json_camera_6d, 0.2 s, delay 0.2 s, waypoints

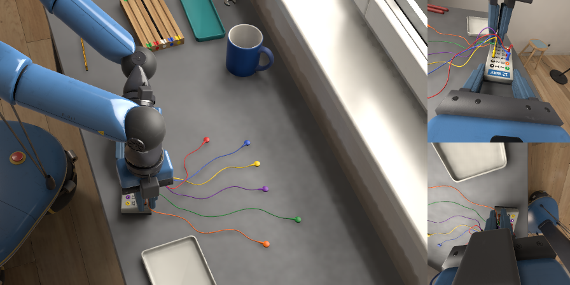R -130 112 1364, -6 60 79, -95 20 -22, 11. L -154 52 1442, 1 97 -25, -100 0 -7, 60. Camera 1205, 6 -61 -79
{"right": {"position": [-0.130, 0.112, 1.364], "rotation": [0.294, 0.772, -0.564, -0.954, 0.200, -0.224], "gripper": 0.011}, "left": {"position": [-0.154, 0.052, 1.442], "rotation": [0.067, -0.252, -0.965, -0.998, -0.003, -0.068], "gripper": 0.060}}

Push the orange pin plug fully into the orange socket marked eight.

{"right": {"position": [-0.129, 0.113, 1.365], "rotation": [0.295, 0.771, -0.564, -0.954, 0.201, -0.224], "gripper": 0.000}, "left": {"position": [-0.155, 0.057, 1.450], "rotation": [0.069, -0.234, -0.970, -0.998, -0.004, -0.070], "gripper": 0.050}}
